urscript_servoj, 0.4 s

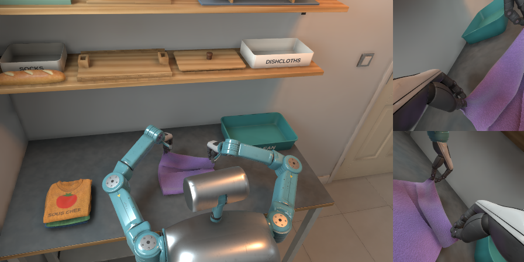R joints 116 39 -73 114 61 -86 59, 612 -114 908, 15 0 -99, 96 24 15, 0, tips 13 42 124, 21 45 124, 4 53 127. L joints 113 24 -71 72 75 -71 15, 724 91 884, 3 -2 -100, -84 54 -4, 0, tips 15 -39 125, 23 -53 126, 3 -53 126. Torso joints 81. Base. Camera -370 258 1950, 74 -21 -64, -22 -97 7
servoj([2.0220, 0.6749, -1.2701, 1.9964, 1.0595, -1.4936, 1.0249]) # right
rq_move(255) # right
set_thumb([0.013, 0.042, 0.124]) # right
set_index([0.021, 0.045, 0.124]) # right
set_middle([0.004, 0.053, 0.127]) # right
servoj([1.9686, 0.4208, -1.2444, 1.2549, 1.3161, -1.2309, 0.2541]) # left
rq_move(255) # left
set_thumb([0.015, -0.039, 0.125]) # left
set_index([0.023, -0.053, 0.126]) # left
set_middle([0.003, -0.053, 0.126]) # left
set_torso([0.081])
set_base([0.000, 0.000, 0.0000])

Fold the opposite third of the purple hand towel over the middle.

servoj([2.0557, 0.6246, -1.2857, 1.8221, 1.1025, -1.4477, 0.9205]) # right
set_thumb([0.020, 0.077, 0.105]) # right
set_index([0.018, 0.025, 0.113]) # right
set_middle([0.006, 0.037, 0.118]) # right
servoj([2.0248, 0.5067, -1.2758, 1.4224, 1.2419, -1.2949, 0.5268]) # left
set_thumb([0.017, -0.061, 0.117]) # left
set_index([0.020, -0.040, 0.120]) # left
set_middle([0.004, -0.046, 0.123]) # left
